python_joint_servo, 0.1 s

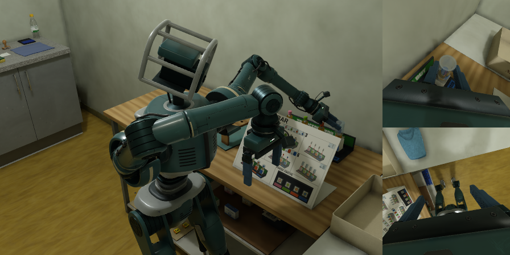R joints 134 18 -102 84 -49 97 -116, 413 -50 446, 0 0 -100, 0 -100 0, 110. L joints 62 118 -111 77 -140 -24 -118, 220 790 156, 77 37 -52, 43 -90 0, 36. Torso joints 441. Base. Camera 913 -748 1073, -64 58 -50, 69 72 -4
right.servo_j([2.340, 0.320, -1.788, 1.466, -0.855, 1.699, -2.030])
right.gripper.move(0.110)
left.servo_j([1.084, 2.052, -1.943, 1.343, -2.451, -0.425, -2.055])
left.gripper.move(0.036)
torso.move(0.441)
base.move(0.000, 0.000, 0.000)

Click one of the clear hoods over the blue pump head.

left.servo_j([1.090, 2.052, -1.947, 1.343, -2.450, -0.424, -2.059])
left.gripper.move(0.026)
